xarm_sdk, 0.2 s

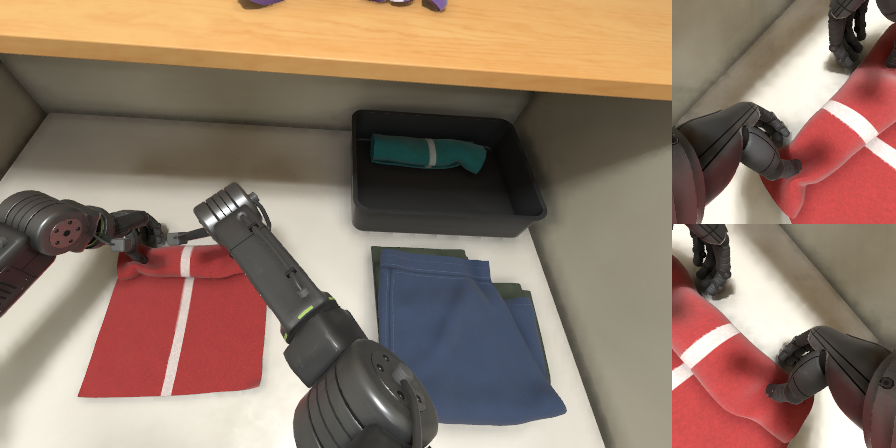R 566 -16 27, -21 4 -98, 95 24 -20, 35, tips 13 15 104, 18 63 105, 3 63 105, -11 64 102, -23 65 92. L 549 137 26, -19 -7 -98, -98 9 19, 35, tips 13 -16 104, 17 -63 105, 4 -63 105, -11 -64 102, -23 -66 92. Base. Camera 281 -183 590, 52 -5 -85, 2 -100 7
right.set_servo_cartesian([566.4, -15.8, 27.0, -168.7, -5.2, 103.2])
right.set_gripper_position(371)
right.move_thumb(12.6, 15.2, 104.3)
right.move_index(17.5, 63.2, 105.3)
right.move_middle(3.3, 62.9, 104.9)
right.move_ring(-10.8, 64.1, 102.0)
right.move_little(-23.0, 65.1, 91.9)
left.set_servo_cartesian([548.7, 137.4, 26.1, 169.2, -5.2, -94.5])
left.set_gripper_position(367)
left.move_thumb(12.6, -15.9, 104.0)
left.move_index(17.4, -63.2, 105.2)
left.move_middle(3.5, -63.4, 105.0)
left.move_ring(-10.6, -63.6, 101.9)
left.move_little(-23.3, -65.5, 91.9)
base.move(0.0, 0.0, 0.0)

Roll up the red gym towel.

right.set_servo_cartesian([566.0, -15.9, 17.5, -168.8, -5.1, 103.1])
right.set_gripper_position(370)
right.move_thumb(12.7, 14.9, 104.3)
right.move_index(17.5, 62.8, 105.2)
right.move_middle(3.3, 62.8, 104.9)
right.move_ring(-10.8, 63.9, 102.0)
right.move_little(-22.9, 65.0, 91.9)
left.set_servo_cartesian([548.7, 138.0, 16.5, 169.3, -5.2, -94.5])
left.set_gripper_position(368)
left.move_thumb(12.7, -15.7, 104.1)
left.move_index(17.4, -63.3, 105.2)
left.move_middle(3.5, -63.5, 105.0)
left.move_ring(-10.6, -63.5, 101.9)
left.move_little(-22.9, -65.9, 91.7)
base.move(-0.1, 0.0, 0.0)
